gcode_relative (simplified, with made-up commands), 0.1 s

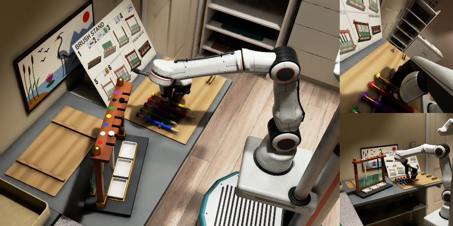R 542 -24 936, 0 0 -100, -20 -98 0, 15, tips 21 49 176, 34 85 178, 9 85 178, -14 57 93, -30 55 84. Base. Camera 295 1187 2159, 13 -67 -73, -96 -26 7

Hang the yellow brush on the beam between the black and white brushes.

G91 G1 X0.0 Y0.0 Z0.0 A0.0 B0.0 C0.0 S18.1
M100 (thumb) 0.1 -1.4 0.5
